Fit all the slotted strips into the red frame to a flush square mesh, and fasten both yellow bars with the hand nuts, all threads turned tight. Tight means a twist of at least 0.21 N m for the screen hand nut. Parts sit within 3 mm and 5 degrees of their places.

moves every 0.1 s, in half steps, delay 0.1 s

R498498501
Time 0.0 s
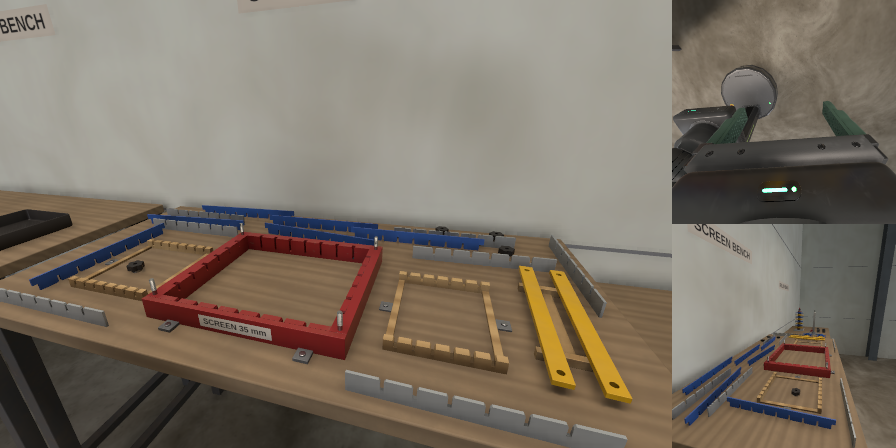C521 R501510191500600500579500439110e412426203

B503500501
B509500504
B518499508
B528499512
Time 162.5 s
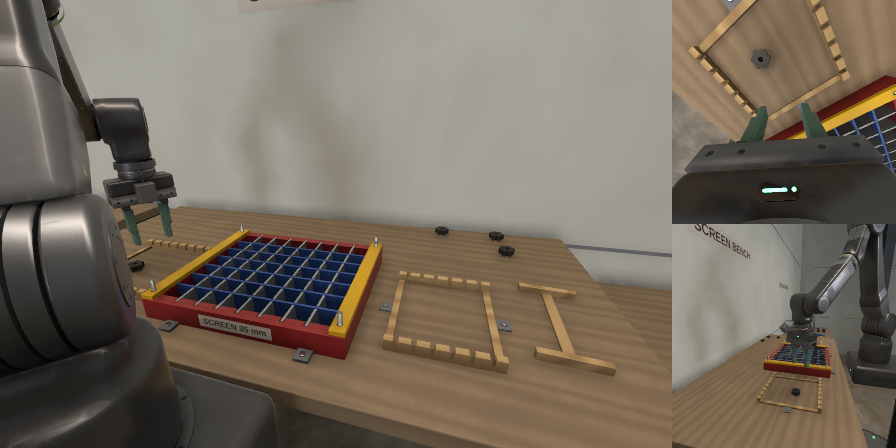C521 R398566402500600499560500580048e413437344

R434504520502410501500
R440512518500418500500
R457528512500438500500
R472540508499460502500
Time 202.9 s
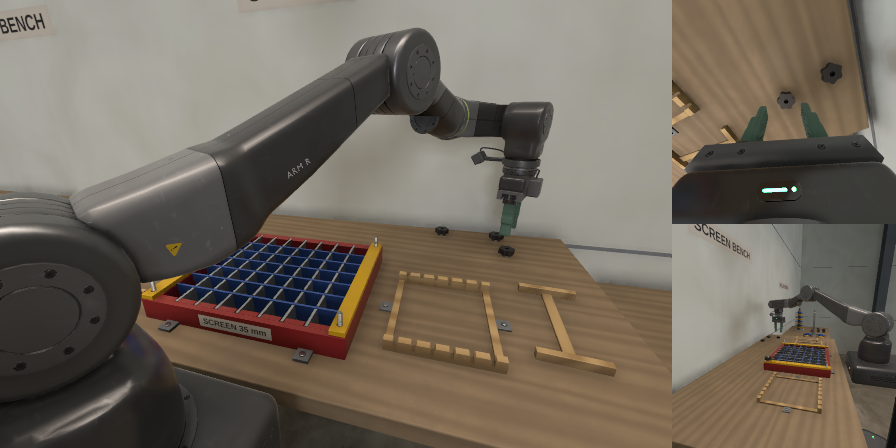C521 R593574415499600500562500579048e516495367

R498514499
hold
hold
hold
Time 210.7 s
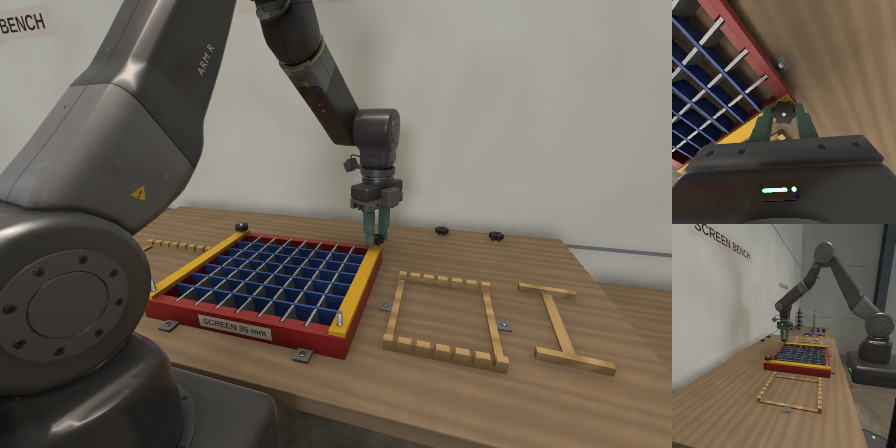C521 R517573407500600500588500547032e473448360

R498502499500622500500
R498502499500622500500
R498502499500622500500
R498502499500622500500
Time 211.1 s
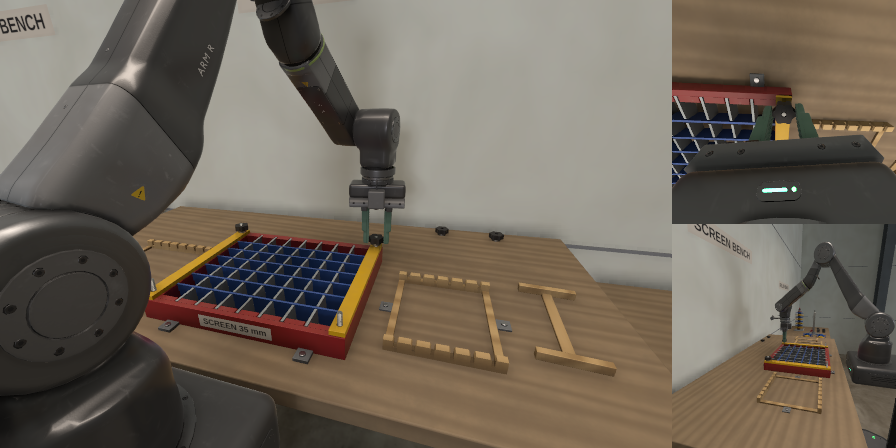C521 R517573407500600500592500461032e473448360

R498502499500622500500
R498502499500622500500
R498502499500622500500
R498502499500622500500
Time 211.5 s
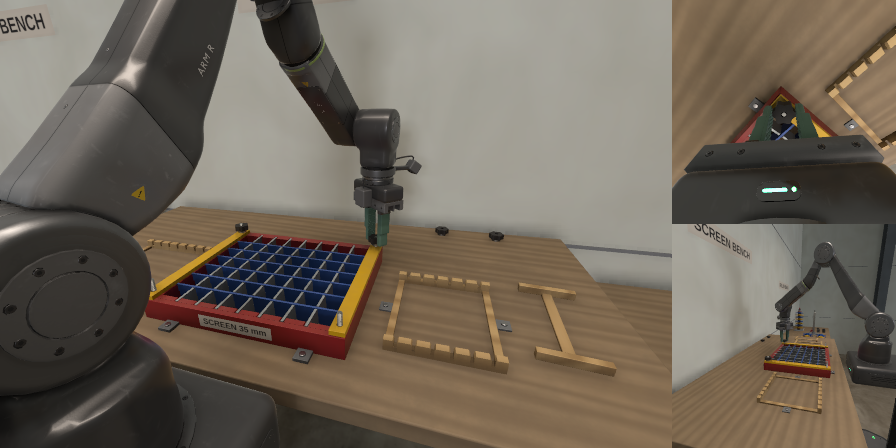C521 R517574407500600500528500404032e473448360

R498502499500622500500
R498502499500622500500
R498502499500622500500
R498502499500624500500
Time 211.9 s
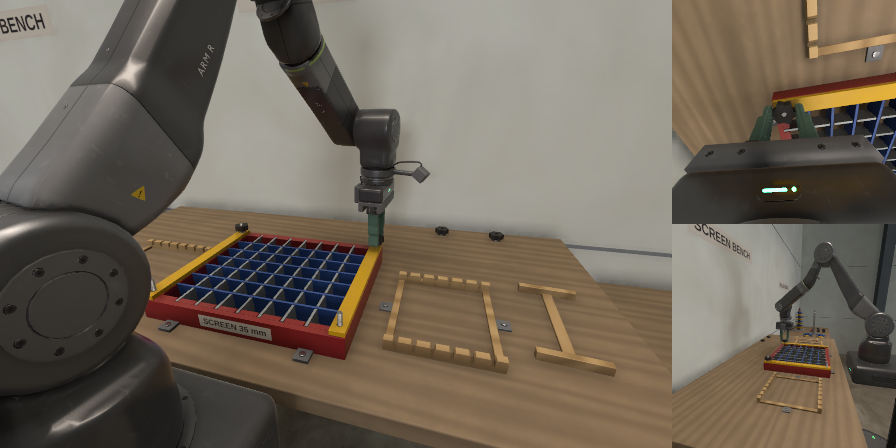C521 R517574407500600500443500418032e473448360

R498502499500624500500
R498502499500622500500
R498502499500618500500
R498502499500602500500
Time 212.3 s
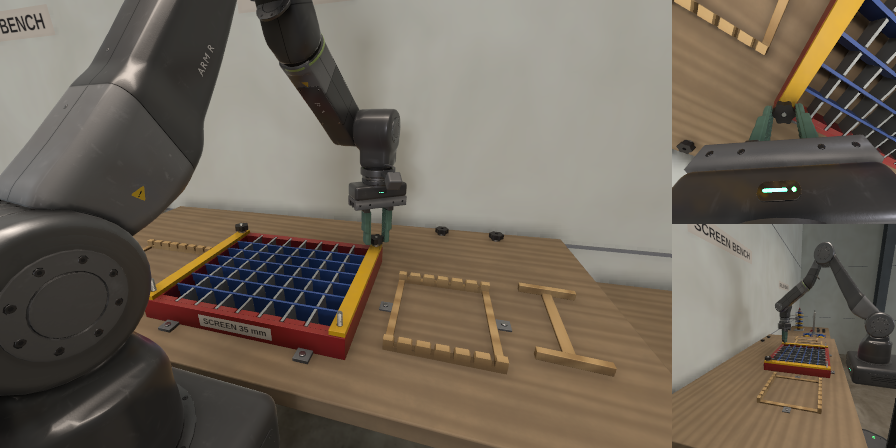C521 R517574407500600500400500493032e473448360

R498502499500580500500
R498502499500546500500
R498502499500518500500
hold
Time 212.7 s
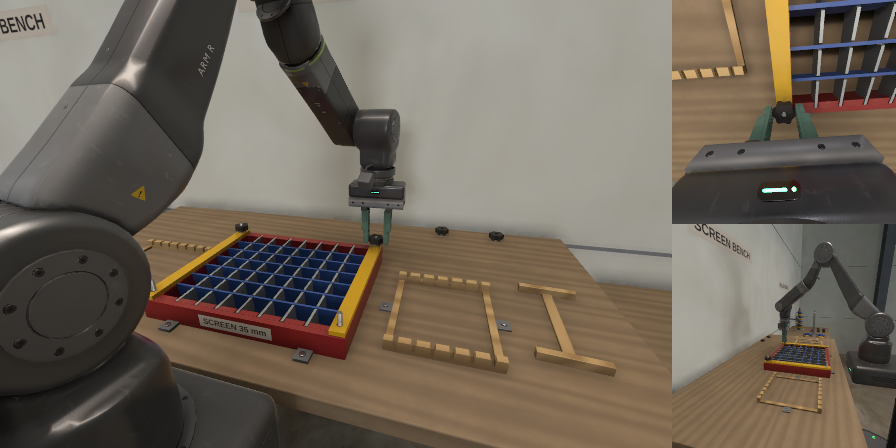C521 R517574407500600500405500530032e473448360

hold
R498502499500500500510
R498502499500500500507
hold
hold
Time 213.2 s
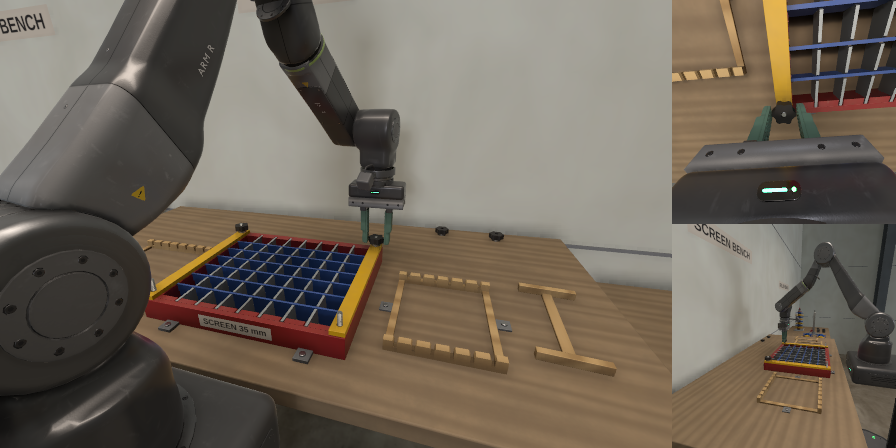C521 R517574407500600500405500530042e473449361

R499498498500496500500
R499496498500470500500
R499496498500440500500
R498496499500410500500
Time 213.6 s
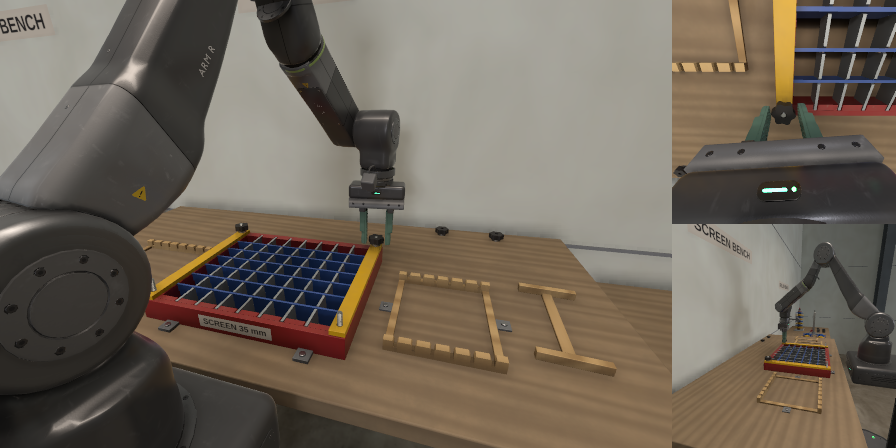C521 R517574407500600500400500508039e473448360

R498496499500390500500
R500498500502382501500
R501498498502380501500
R499500498500380500500
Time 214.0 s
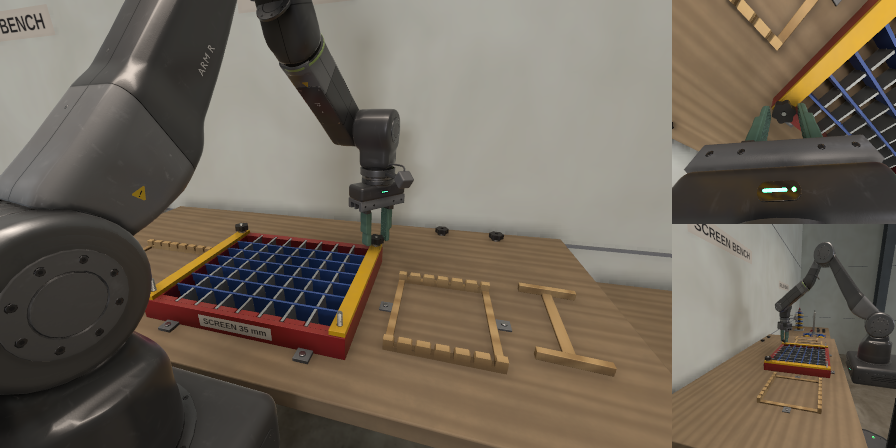C521 R517574407500600500428500431039e473448360

R499498498500380500500
R498498499500380500500
R499498498500380500500
R499500498500378500500
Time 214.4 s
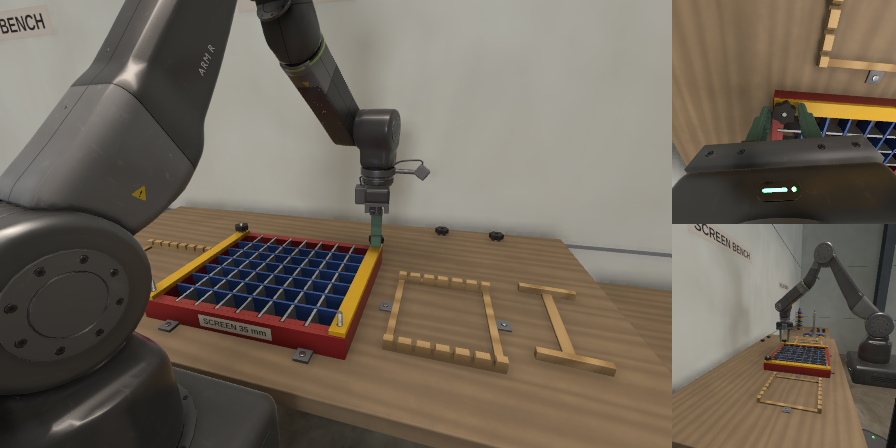C521 R517574407500600500508500400039e473448360

R499500498500378500500
R498498499500380500500
R498498499500380500500
R500498500500380500500
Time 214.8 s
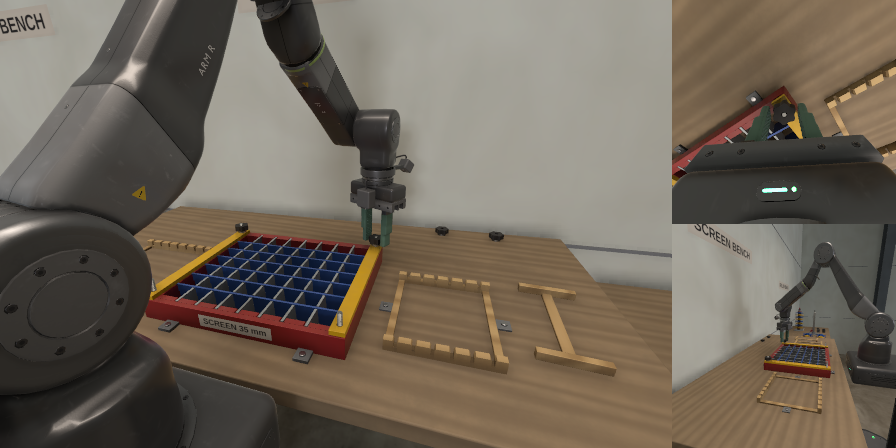C521 R517574407500600500583500444039e473448360

R501500498500380500500
R499498498500380500500
R499498498502380501500
R498498499502378501500
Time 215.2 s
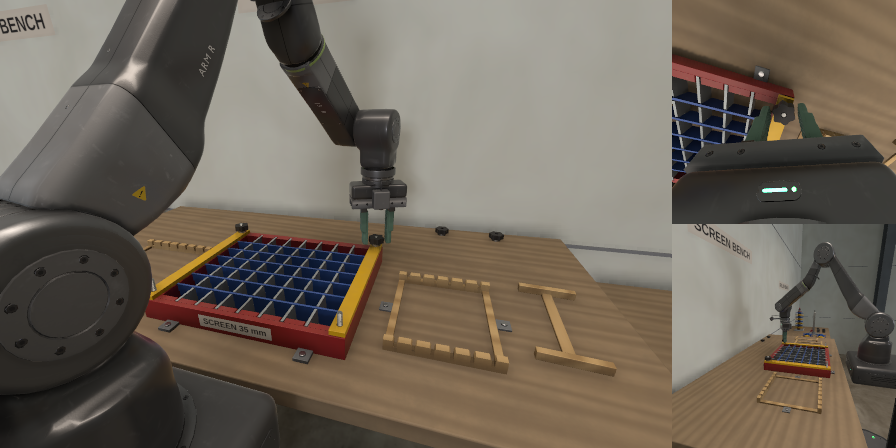C521 R517574407500600500596500529039e473448360

R498500499500378500500
R498498499501380498500
R499498498501380498500
R499498498500380500500
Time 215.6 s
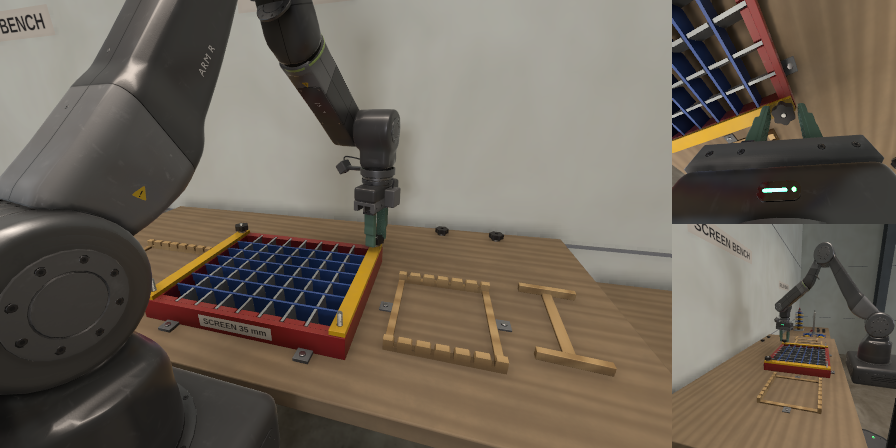C521 R517574407500600500537500593039e473448360

R498500499500380500500
R500500500500380500500
R499498498500382500500
R499498498500398500500
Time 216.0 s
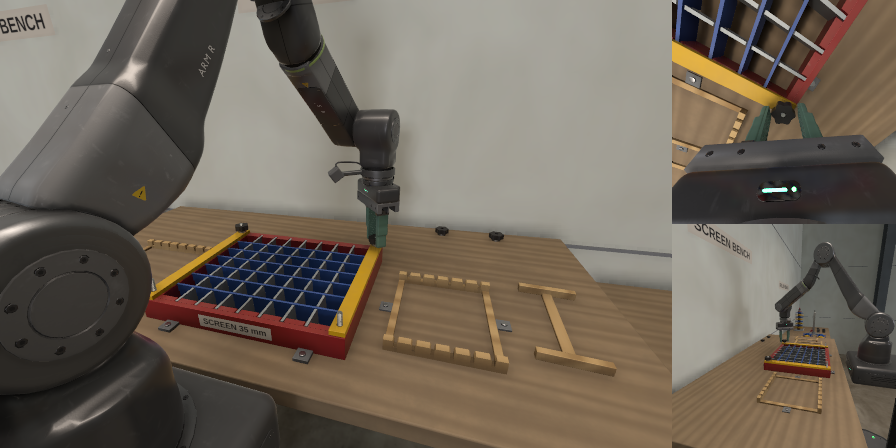C521 R517574407500600500451500587039e473448360

R499498498502422501461
R498498499500456500500
hold
R498498499500498500500
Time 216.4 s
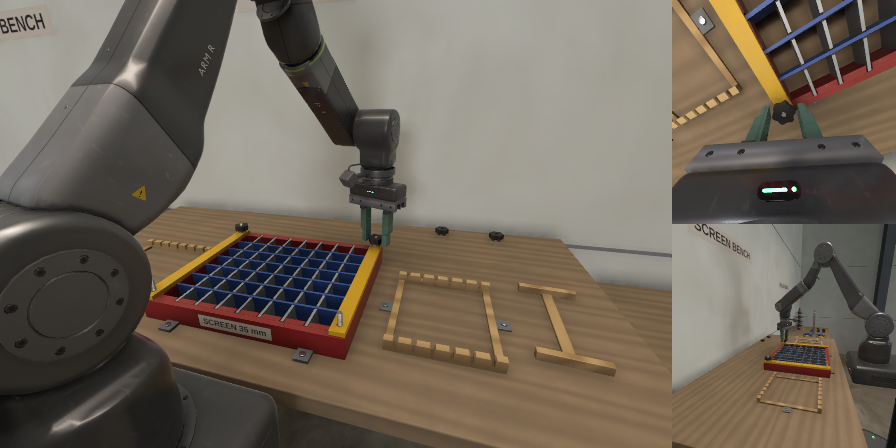C521 R517574407500600499423500564038e473448360

hold
hold
R498498499502506501500
R498500499502530501500
R498500499500560500500
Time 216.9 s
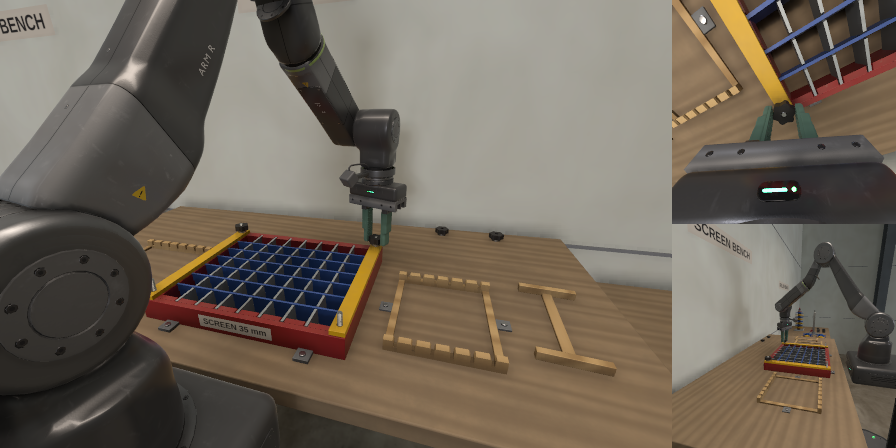C521 R517574407500600500426500567031e473448360

R498500499500590500500
R498500499502610501500
R498500499500620500500
R498500499500620500500
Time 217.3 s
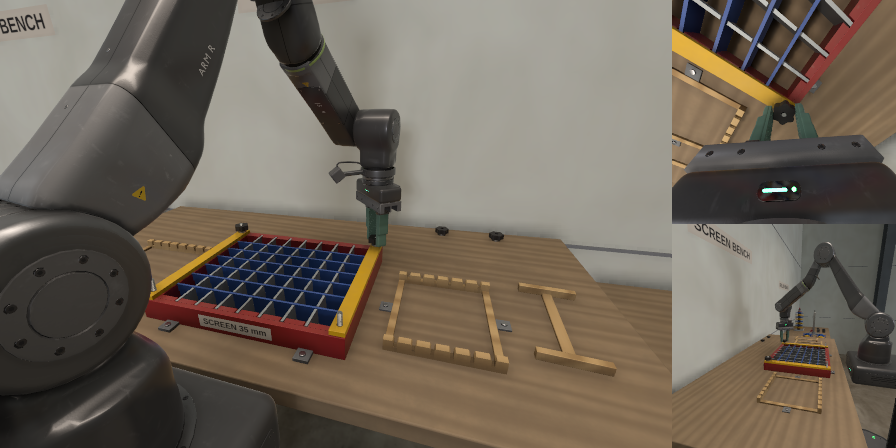C521 R517574407500600500485500599031e473448360

R498500499500620500500
R498500499500622500500
R498500499501622498500
R498500499500620500500
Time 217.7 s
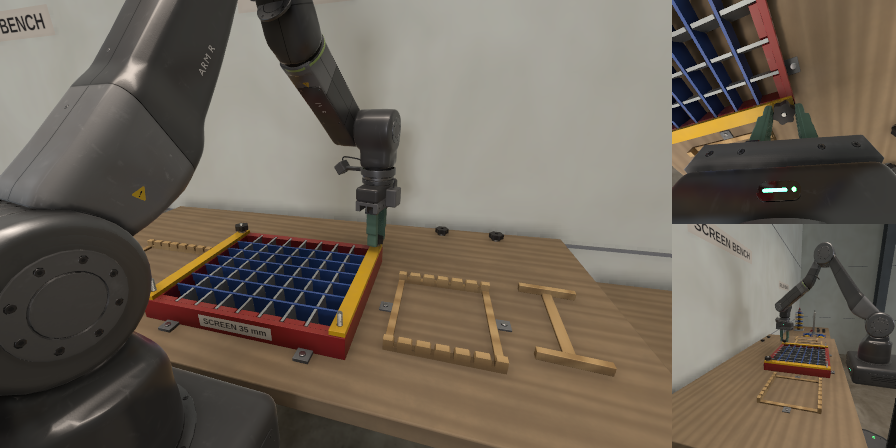C521 R517574407500600500568500573031e473448360

R498500499500620500500
R498500499500622500500
R498500499500622500500
R498500499500620500500
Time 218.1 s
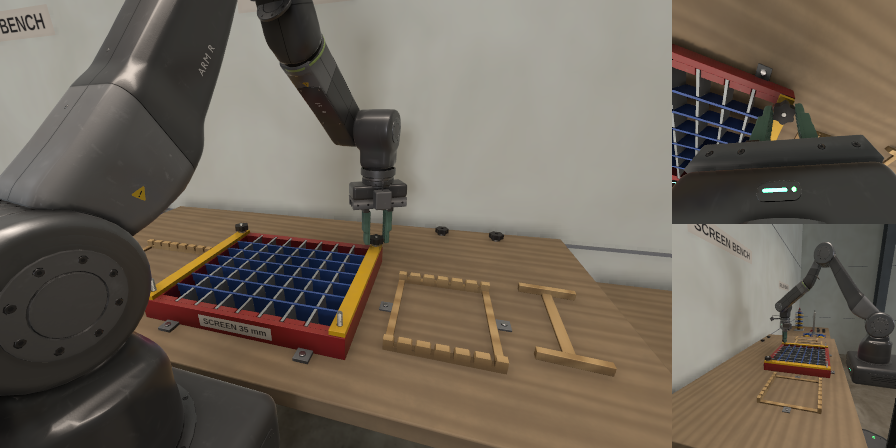C521 R517574407500600500600500493031e473448360

R498500499500620500500
R498500499500620500500
R498500499500620500500
R498500499500622500500
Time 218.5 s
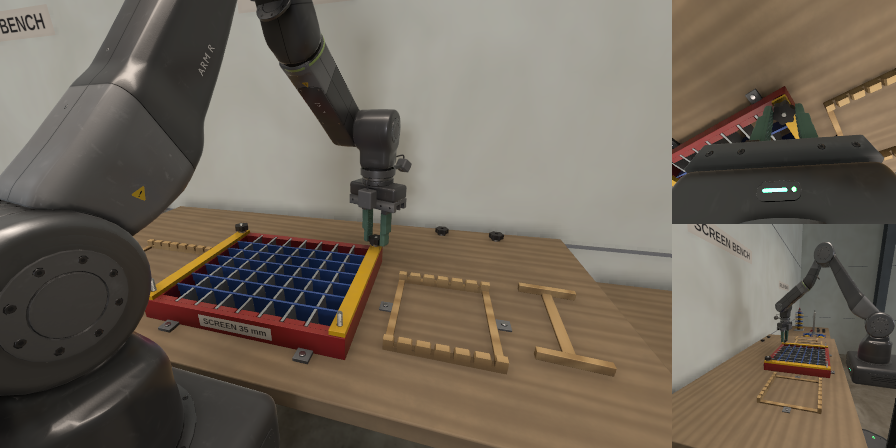C521 R517574407500600500557500418031e473448360

R498500499500622500500
R498500499500620500500
R498500499500620500500
R498500499500622500500
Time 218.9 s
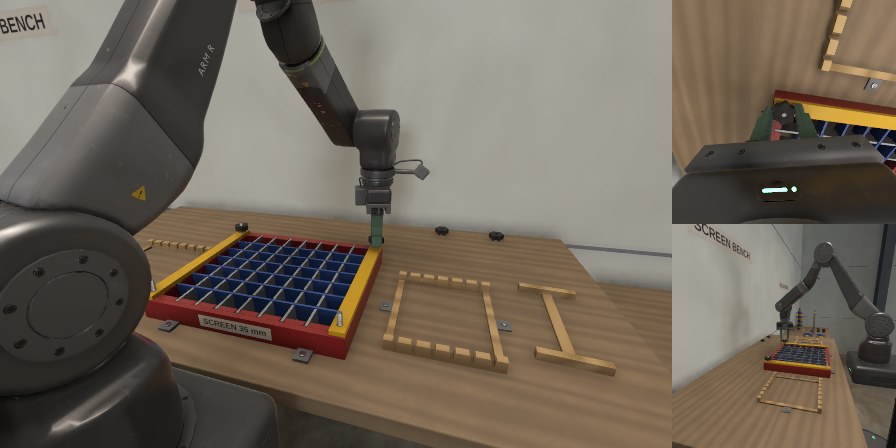C521 R517574407500600500472500404031e473448360

R498500499500622500500
R498500499500620500500
R498500499500620500500
R498500499500618500500
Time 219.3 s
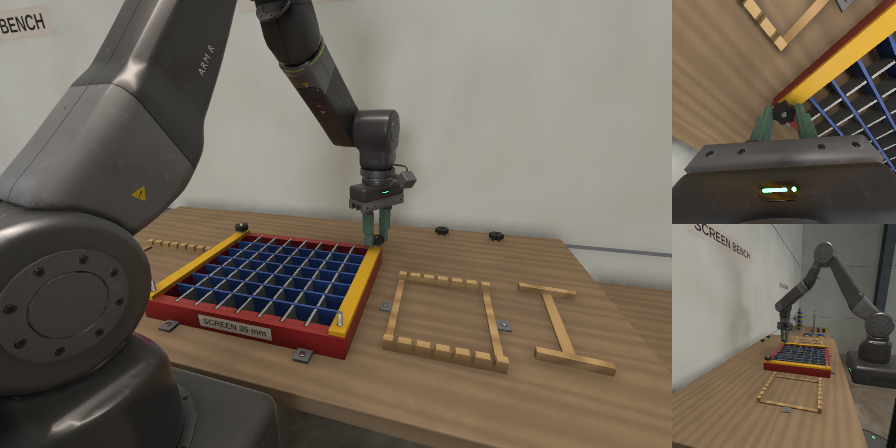C521 R517574407500600500408500462031e473448361

R498500499500602500500
R498500499500578500500
R498500499502544501500
hold
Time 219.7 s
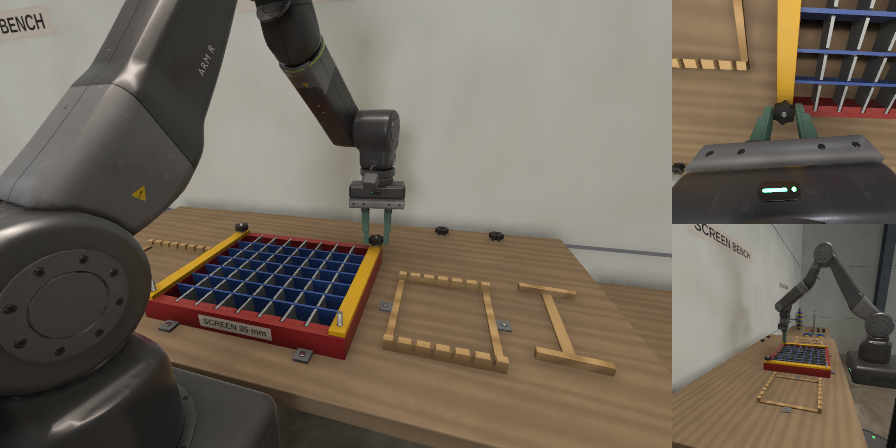C521 R517574407500600500404500527031e473448361

R498498499500502500500
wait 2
R498498499500500500510
R498498499502500501508
hold
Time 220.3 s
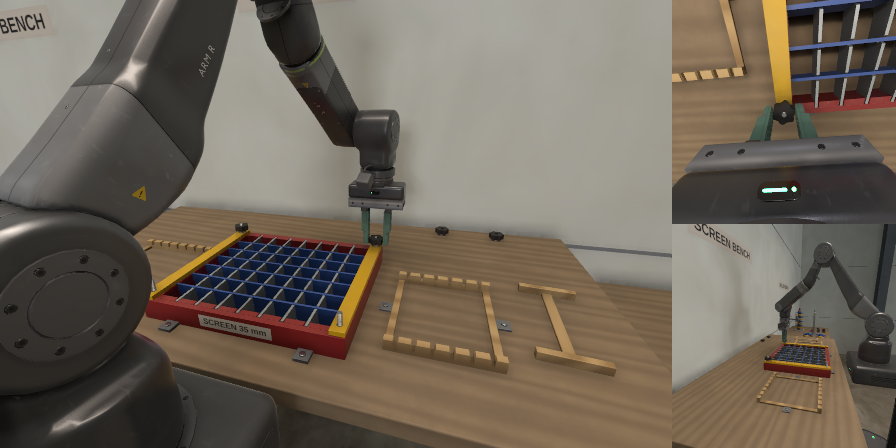C521 R517574407500600500405500530031e473448360

hold
hold
hold
R499500498500494500500
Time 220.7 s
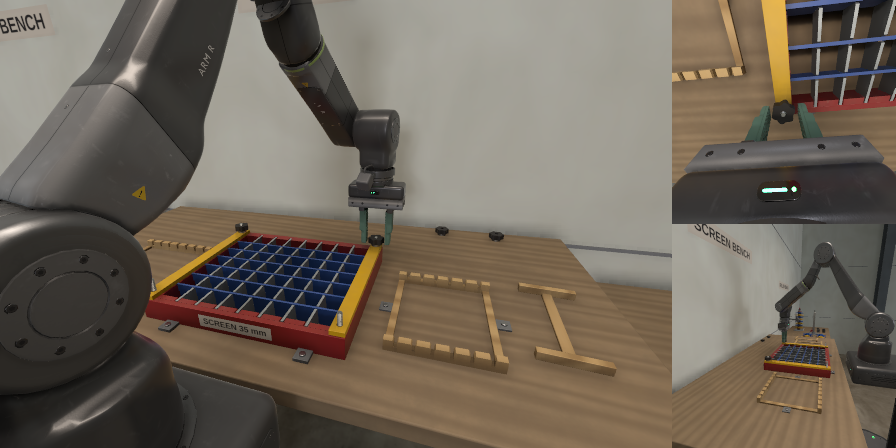C521 R517574407500600500405500530039e473448360

R499500498500470500500
R499500498500440500500
R499498498500412500500
R499498498500390500500
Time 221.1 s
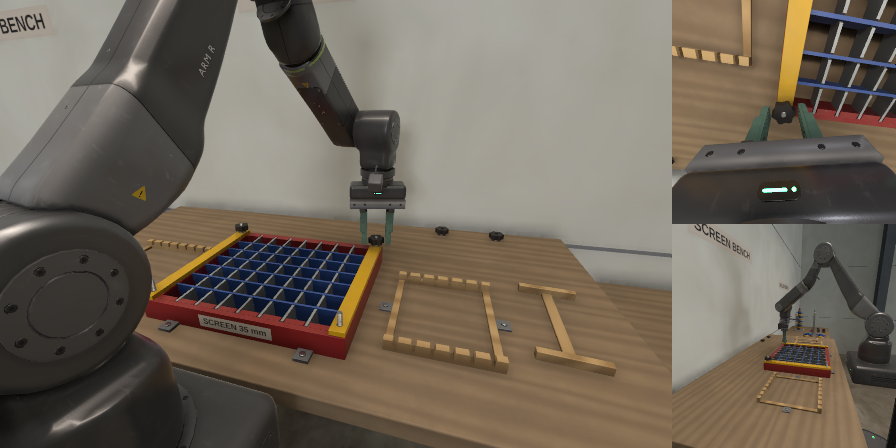C521 R517574407500600500400500490039e473448360

R498498499500382500500
R498498499500380500500
R498498499500380500500
R501498498500378500500
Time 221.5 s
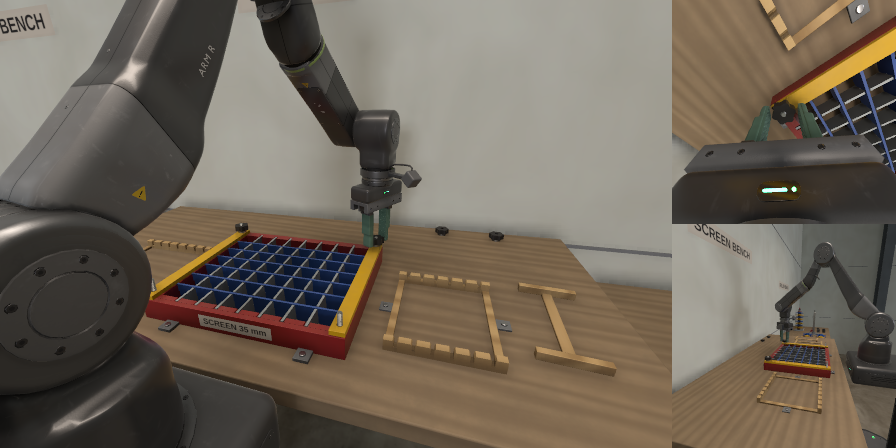C521 R517574407500600500444500417039e473448360

R501498498500378500500
R498500499500380500500
R498500499500380500500
R499498498500380500500
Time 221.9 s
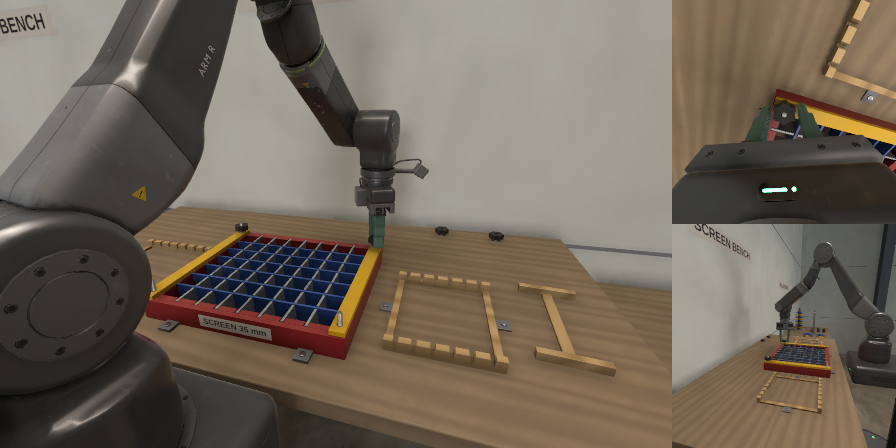C521 R517574407500600500530500405039e473448361

R499498498500380500500
R499498498500380500500
R498498499500378500500
R498498499500378500500
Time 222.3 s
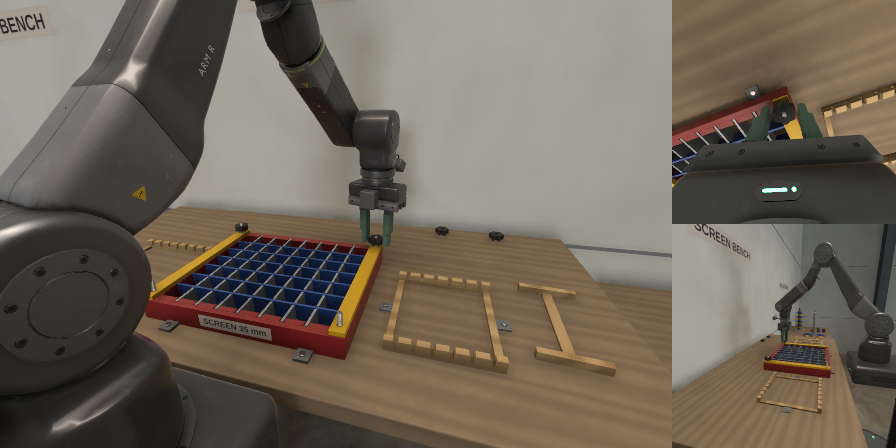C521 R517574407500600500593500464039e473448360

R498498499500380500500
R501500498500380500500
R501500498500380500500
R499498498500380500500
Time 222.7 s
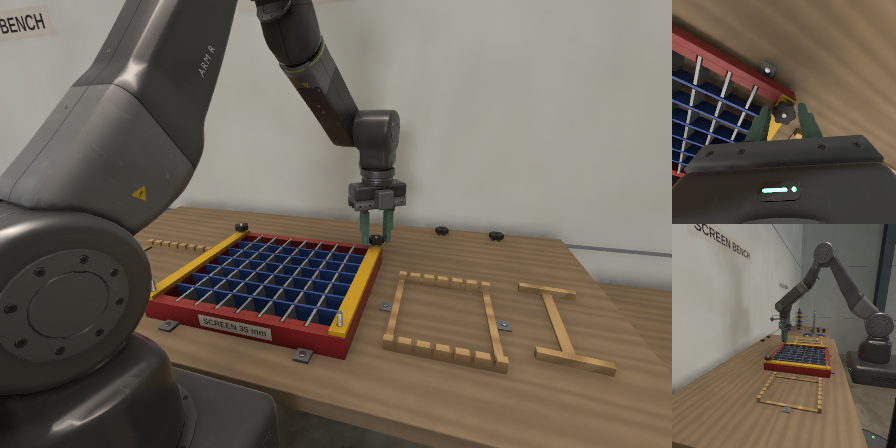C521 R518574407500600500587500550039e473449361

R498498499500380500500
R498498499500380500500
R498498499502378501500
R499498498502378501500
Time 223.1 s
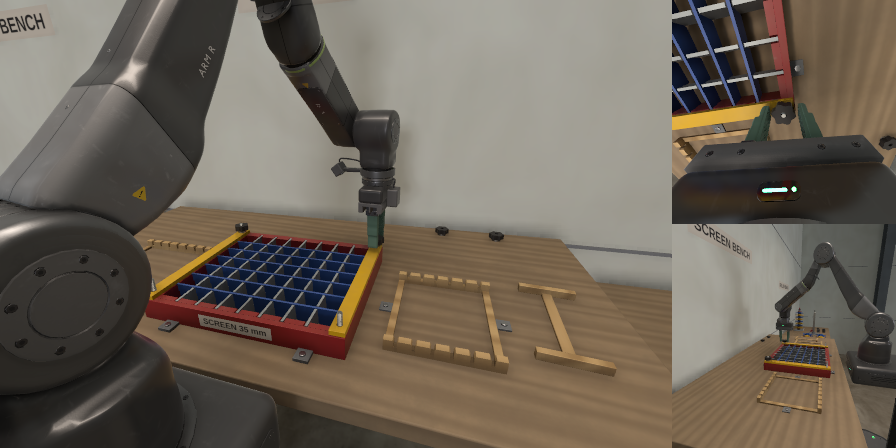C521 R517574407500600500515500599039e473448361

R499498498500380500500
R499498498500384500500
R498500499500400500500
R501500498500422500461
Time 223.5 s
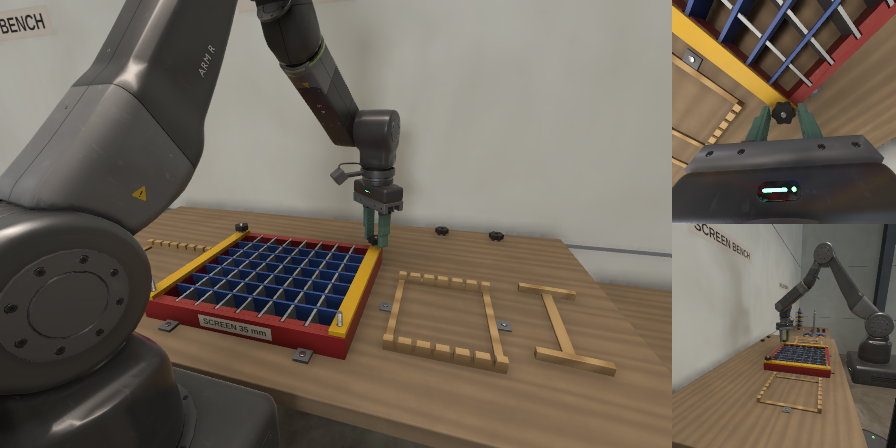C521 R517574407500600500437500578039e473448361

R500498500500454500500
hold
hold
hold
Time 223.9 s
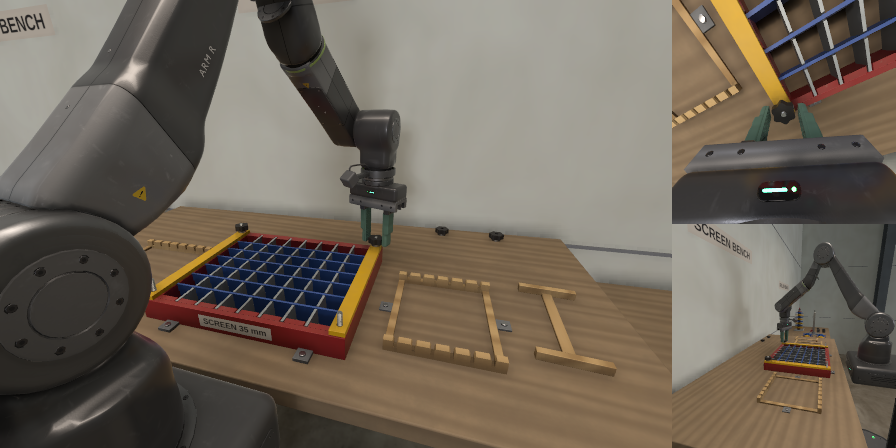C521 R518574407500600499423500564032e473449361

hold
R499498498501506498500
R499500498502530501500
R496500499500560500500
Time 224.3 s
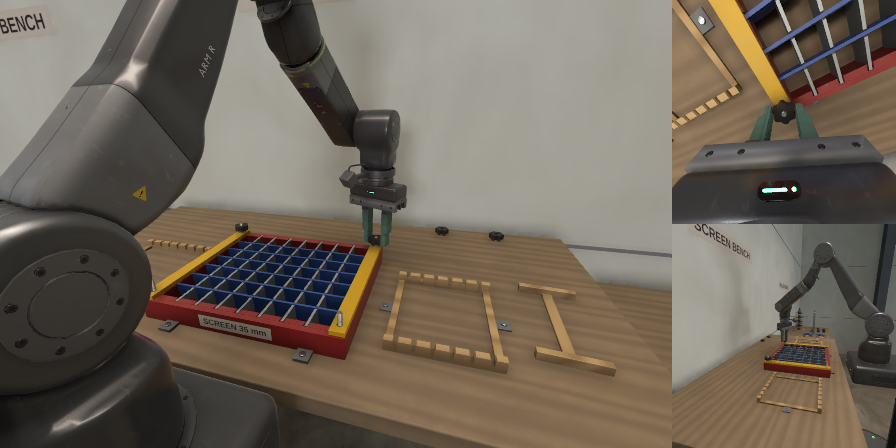C521 R518574407500600500429500570032e473448360

R496500499500590500500
R496500499500610500500
R496500499500618500500
R496500499500620500500
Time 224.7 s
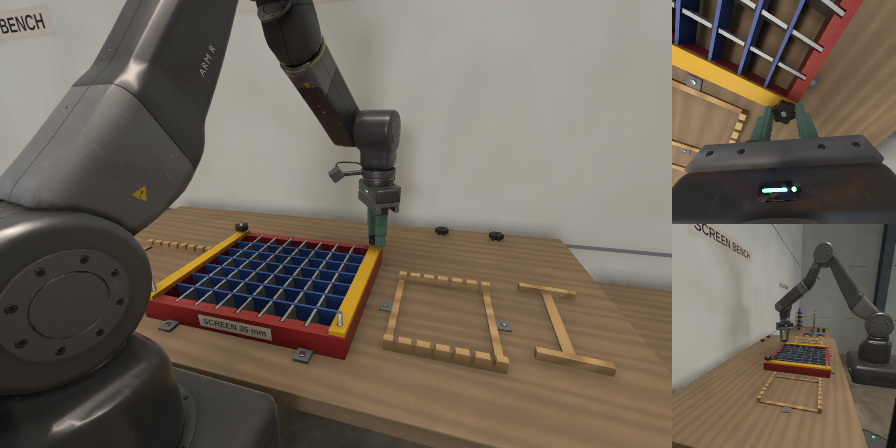C521 R518574407500600500496500600032e473448360

R496500499500622500500
R498500499500622500500
R498500499500622500500
R498500499500622500500
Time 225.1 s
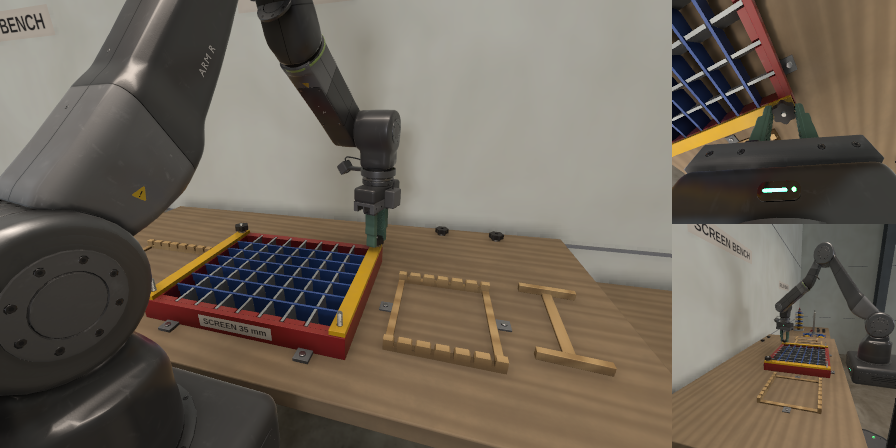C521 R518574407500600500575500566032e473448360

R498500501500622500500
R498500501500622500500
R498500501500620500500
R498500501500620500500
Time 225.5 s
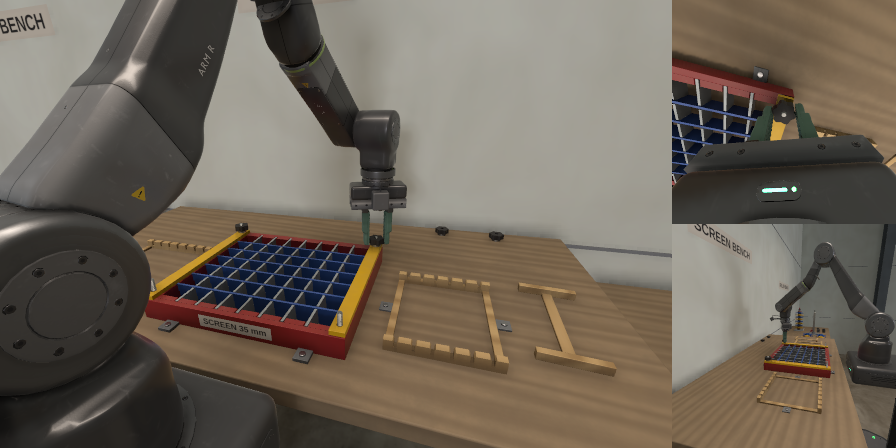C521 R517574407500600500598500482032e473448361

R498500501500622500500
R498500499500622500500
R500500500500622500500
R500500500500622500500
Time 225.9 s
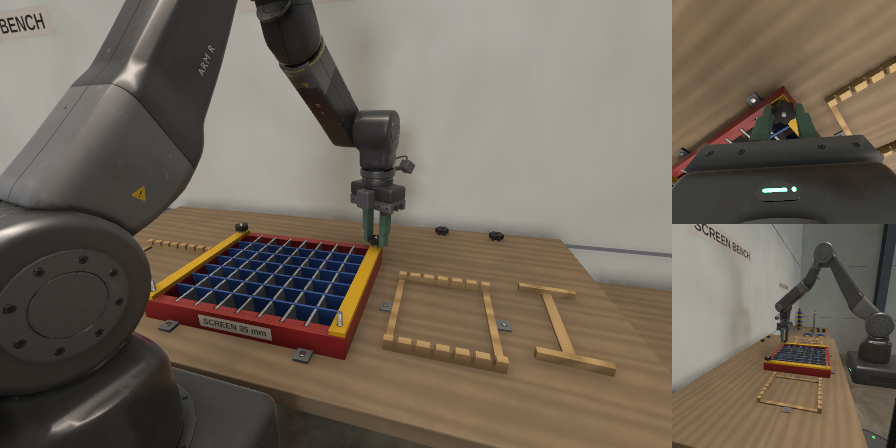C521 R517574407500600500548500412032e473448361

R500500500500620500500
R500500500500620500500
R500500500500620500500
R500500500500622500500
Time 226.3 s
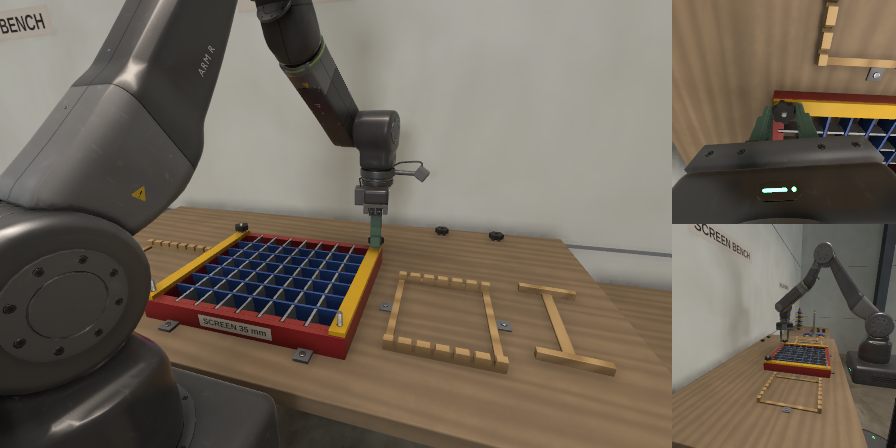C521 R517574407500600500462500408032e473449361

R498500499500622500500
R499500498500620500500
R499500498500620500500
R499500498500618500500
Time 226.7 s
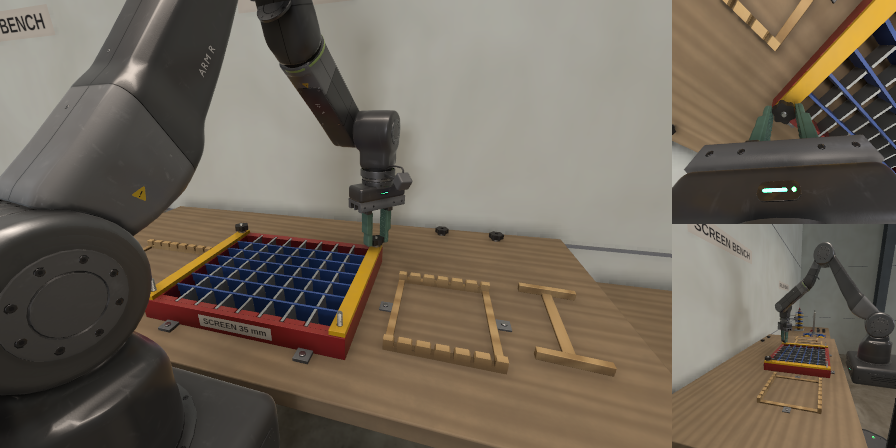C521 R517574407500600500404500472032e473448361

R499500498500602500500
R499500498500578500500
R499500498500544500500
R499500498500516500500
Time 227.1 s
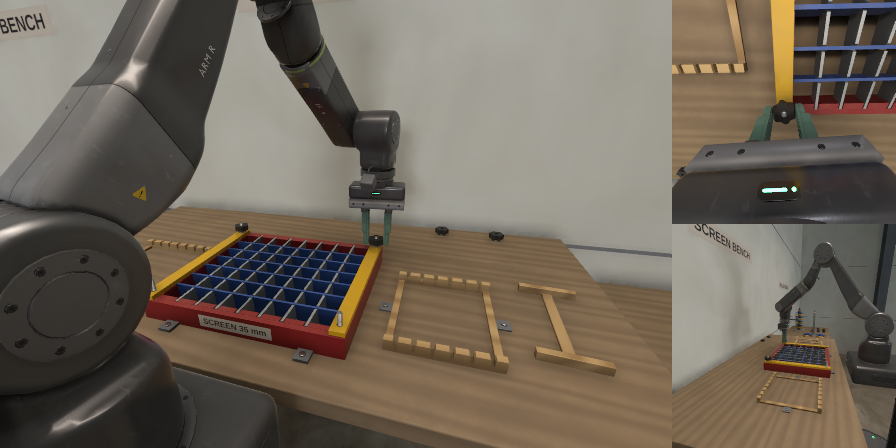C521 R518574407500600500404500529032e473448361

hold
hold
R499498498500500500510
R499498498500500500507
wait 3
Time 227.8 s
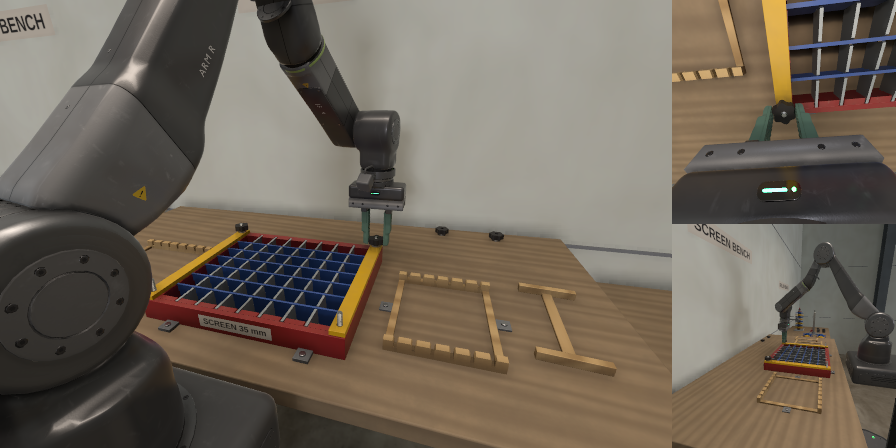C521 R517574407500600500405500530037e473448360

R498498499
R498500499500494500500
R498500499500470500500
R498498499500440500500
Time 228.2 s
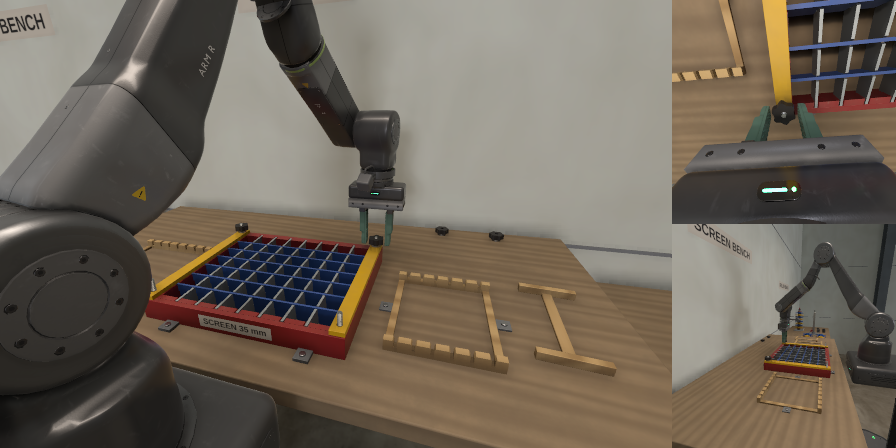C521 R517574407500600500404500526039e473449361

R498498499500410500500
R501498498500390500500
R501498498500382500500
R498498499500380500500
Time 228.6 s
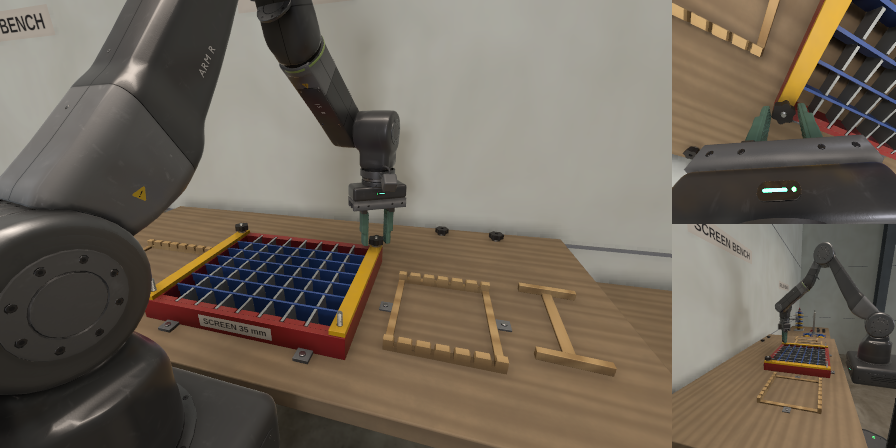C521 R517574407500600500409500458039e473449361

R498498499500380500500
R499500498500380500500
R499500498500380500500
R498498499500380500500
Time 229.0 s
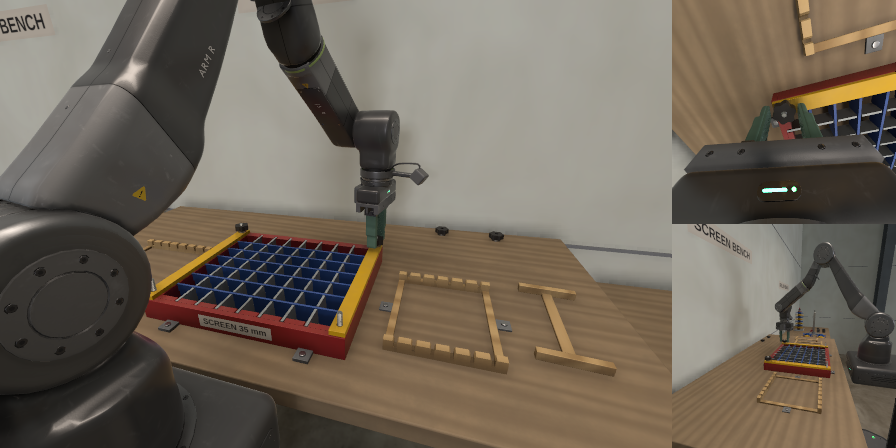C521 R517574407500600500475500403039e473449361

R498498499500378500500
R499498498500378500500
R499498498500380500500
R501498498500380500500
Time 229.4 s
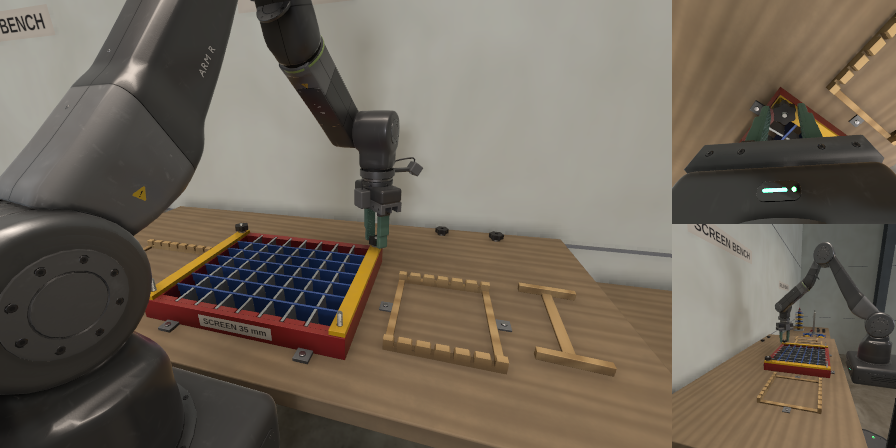C521 R517574407500600500560500420039e473448361

R500500500500380500500
R498500499500380500500
R498498499500380500500
R499498498500378500500
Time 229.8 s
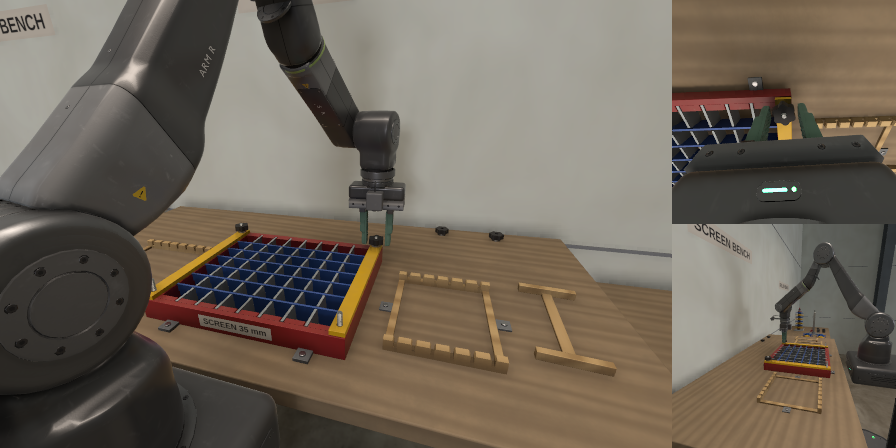C521 R517574407500600500600500496039e473449361

R499498498500378500500
R499498498500380500500
R498498499500380500500
R498498499500380500500
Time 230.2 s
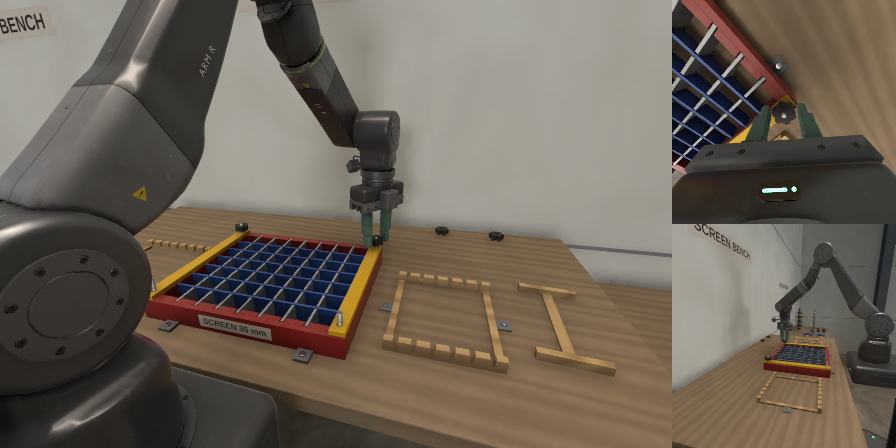C521 R517574407500600500565500576039e473449361

R499498498500380500500
R501498498500380500500
R501500498502380501500
R498500499502382501500
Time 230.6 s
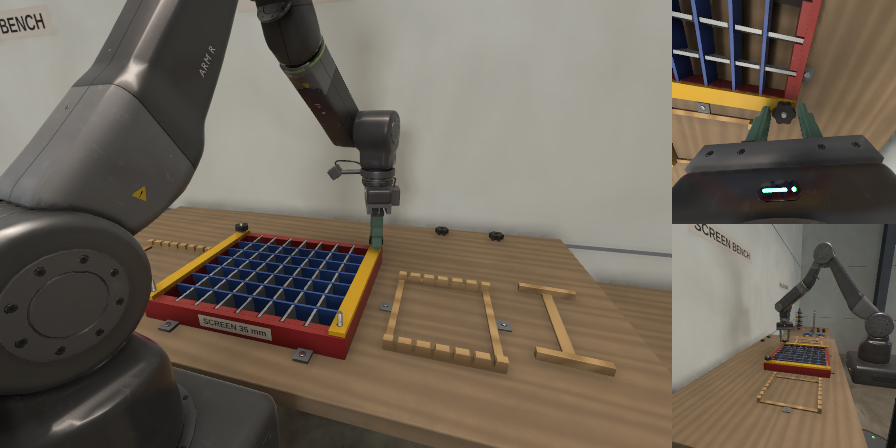C521 R517574407500600499482500598039e473449361

R498498499500398500500
R498498499501422498461
R499498498500456500500
R499498498500484500500
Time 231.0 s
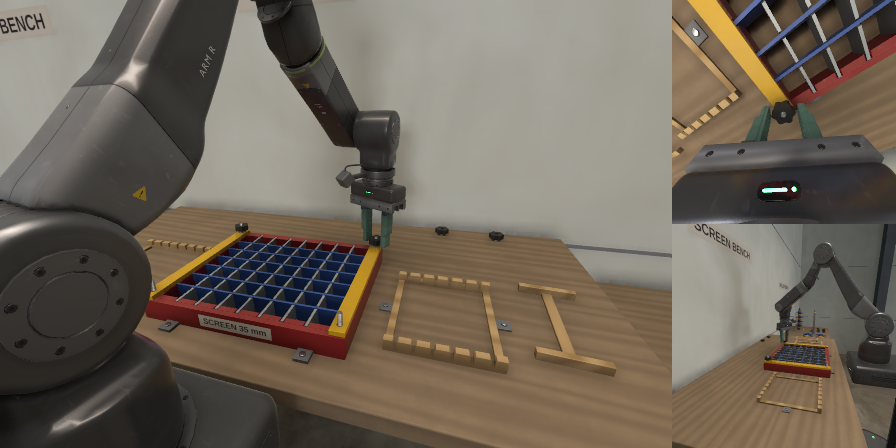C521 R517574407500600500425500566039e473449361

hold
R498498499502506501500
R498498499500530500500
R498498499500560500500
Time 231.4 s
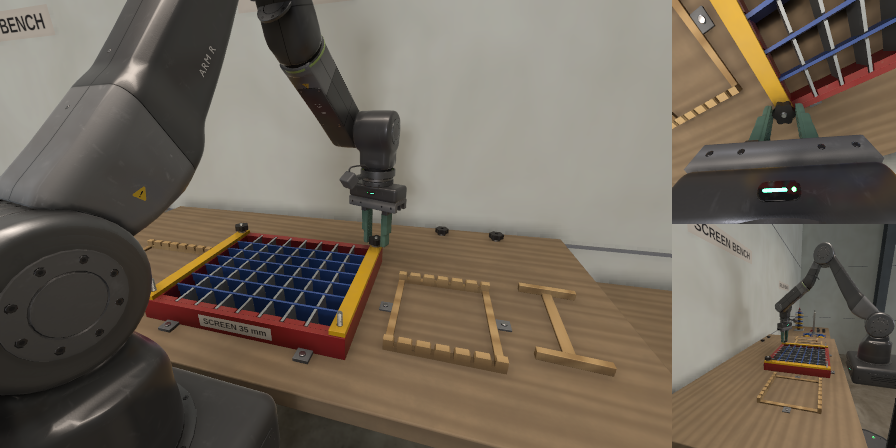C521 R517574407500600500425500567032e473449361

R498498499500590500500
R498498499500610500500
R498498499500620500500
R498498499500622500500
